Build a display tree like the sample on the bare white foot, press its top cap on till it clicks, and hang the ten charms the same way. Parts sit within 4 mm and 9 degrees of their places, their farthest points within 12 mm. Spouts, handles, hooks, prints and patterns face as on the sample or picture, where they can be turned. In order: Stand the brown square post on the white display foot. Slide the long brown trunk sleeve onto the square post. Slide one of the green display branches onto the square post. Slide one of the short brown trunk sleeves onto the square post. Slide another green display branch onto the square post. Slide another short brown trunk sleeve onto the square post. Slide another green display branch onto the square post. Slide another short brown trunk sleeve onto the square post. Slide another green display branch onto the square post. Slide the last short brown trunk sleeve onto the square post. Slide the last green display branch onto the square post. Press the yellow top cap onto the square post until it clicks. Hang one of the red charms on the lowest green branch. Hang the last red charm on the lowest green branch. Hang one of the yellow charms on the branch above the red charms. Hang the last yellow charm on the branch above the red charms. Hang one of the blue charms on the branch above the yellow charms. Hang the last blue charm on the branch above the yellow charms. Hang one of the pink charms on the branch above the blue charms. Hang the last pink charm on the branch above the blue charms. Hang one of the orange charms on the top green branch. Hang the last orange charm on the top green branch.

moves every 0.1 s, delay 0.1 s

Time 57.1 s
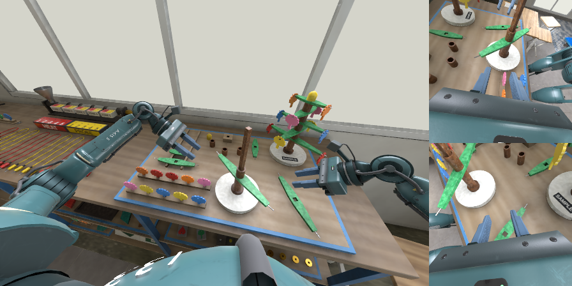C539 R573601326440570539555500584042e629574234 L488589343575562477471500404042e403575298

hold
hold
hold
R501502499500503500500 L494499503500499499500
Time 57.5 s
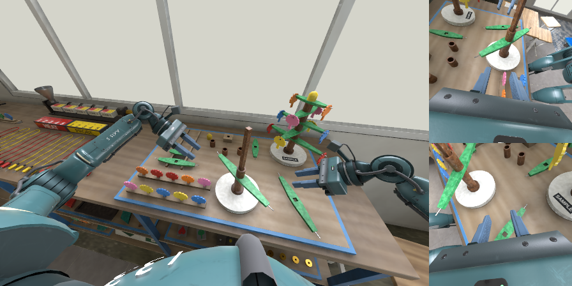C539 R573601326440570539555500584042e629574234 L488589343575562477471500404042e403575298

R502504498500506500500 L486499507499498498500
R503507496500510499500 L475498512499496496500
R504509495499514498500 L467497517499494494500
R505511494499517499500 L460496520499493492500
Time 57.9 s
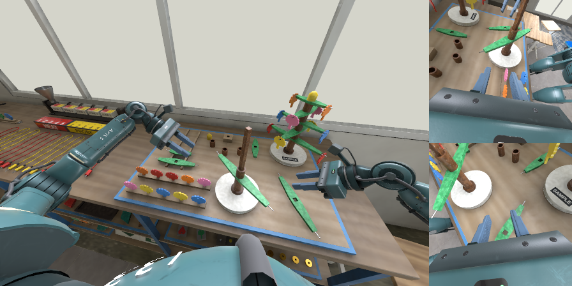C539 R574603325445571545563500577042e629573231 L481588347579558479475500403042e401574296

R506512493499518499500 L456496522498493492500
R507513492499519499500 L459496521498493493500
R506514492499520499500 L465497519499494494500
R507514491499520499500 L474498514500495495500
